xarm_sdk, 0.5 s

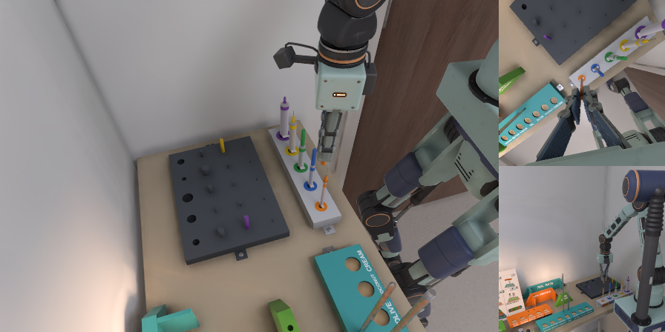R 392 64 183, 1 -1 -100, -21 -98 1, 8. Base. Camera 538 466 608, -1 -67 -75, -99 9 -6
arm.set_servo_cartesian([391.8, 63.6, 183.4, 179.7, -0.5, -12.3])
arm.set_gripper_position(47)
base.move(0.0, 0.0, 0.0)

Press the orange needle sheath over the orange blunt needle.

arm.set_servo_cartesian([383.4, 67.5, 178.6, 179.7, -0.1, -13.2])
arm.set_gripper_position(0)
